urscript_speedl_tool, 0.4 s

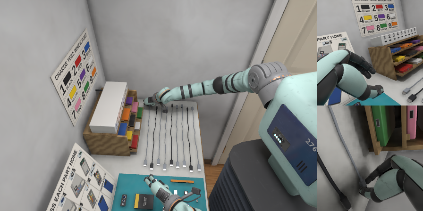R -52 862 861, 3 85 53, -100 0 5, 2, tips 13 29 104, 13 50 105, 6 36 57. L -8 733 328, -16 69 70, 84 47 -26, 26, tips 13 -20 104, 18 -58 105, 4 -58 105. Base. Camera 875, 0 71 70, 100 0 0

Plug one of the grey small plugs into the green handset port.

speedl(in_tool([0.000, 0.012, -0.005, 0.00, 0.00, 0.00]), a=5) # right
rq_move(255) # right
set_thumb([0.000, 0.000, 0.000]) # right
set_index([0.000, 0.000, 0.000]) # right
set_middle([0.000, 0.000, 0.000]) # right
speedl(in_tool([0.000, 0.000, 0.000, 0.00, 0.00, 0.00]), a=5) # left
rq_move(172) # left
set_thumb([0.000, 0.000, 0.000]) # left
set_index([0.000, 0.000, 0.000]) # left
set_middle([0.000, 0.000, 0.000]) # left
set_base([0.000, 0.000, 0.000])
